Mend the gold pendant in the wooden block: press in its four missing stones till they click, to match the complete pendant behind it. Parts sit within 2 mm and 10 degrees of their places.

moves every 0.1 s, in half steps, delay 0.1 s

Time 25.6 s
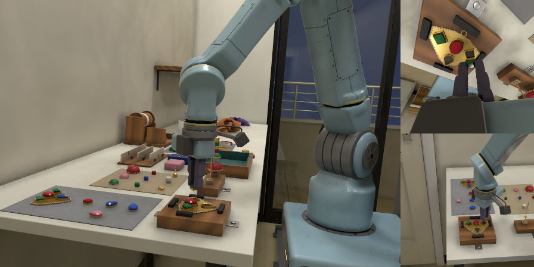C508 R499548411500600500446500584012e553438424

R499520502500498500500
R500516500
R500516500
R500516500
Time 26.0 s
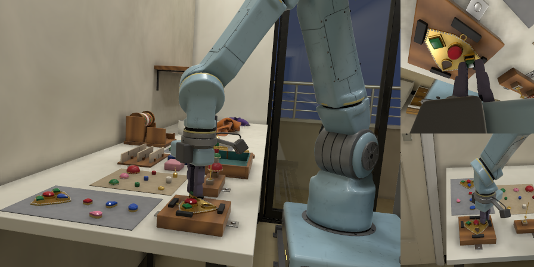C508 R499552411500600500445500583012e550439423

R500514500
R500520500
hold
hold
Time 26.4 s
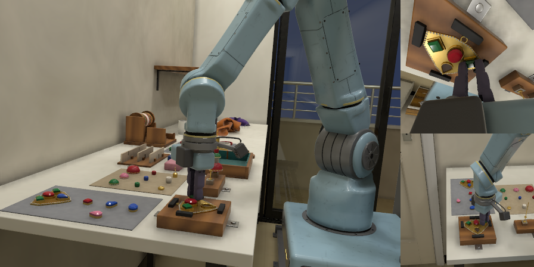C508 R499554411499600500445500583012e548440422

R499508502
R499498502
R499496502
hold
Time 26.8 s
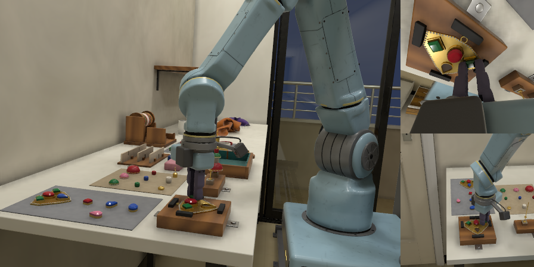C508 R499553411500600500445500583012e549440423

hold
R500498500
R500498500500500500510
R500500500500500500505
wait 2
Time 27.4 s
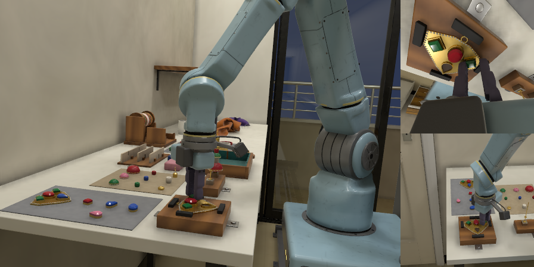C508 R499553411500600500445500583017e549440423

hold
hold
R500486500
R498474499499500502500
R484468500495500513500
